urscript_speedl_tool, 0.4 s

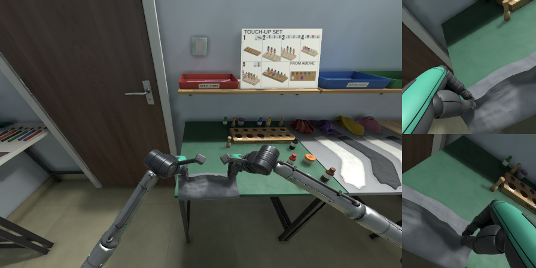R 120 463 341, -17 98 -6, -5 5 100, 0, tips 15 40 126, 18 52 126, 6 45 63, -10 43 56, -22 42 51. L -60 460 332, 18 98 -4, 4 -5 -100, 0, tips 13 -44 125, 16 -53 126, 6 -45 63, -10 -43 56, -22 -42 51. Base. Head 0 28. Camera 1295, 0 59 81, 100 0 0

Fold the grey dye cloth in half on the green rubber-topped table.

speedl(in_tool([-0.009, 0.067, 0.043, 0.47, 0.00, 0.05]), a=5) # right
rq_move(254) # right
set_thumb([0.000, 0.000, 0.000]) # right
set_index([0.000, 0.000, 0.000]) # right
set_middle([0.000, 0.000, 0.000]) # right
set_ring([0.000, 0.000, 0.000]) # right
set_little([0.000, 0.000, 0.000]) # right
speedl(in_tool([-0.007, -0.062, 0.044, -0.46, 0.01, -0.10]), a=5) # left
rq_move(254) # left
set_thumb([0.000, 0.000, 0.000]) # left
set_index([0.000, 0.000, 0.000]) # left
set_middle([0.000, 0.000, 0.000]) # left
set_ring([0.000, 0.000, 0.000]) # left
set_little([0.000, 0.000, 0.000]) # left
set_base([0.000, 0.000, 0.000])
set_head([0.00, 0.00])
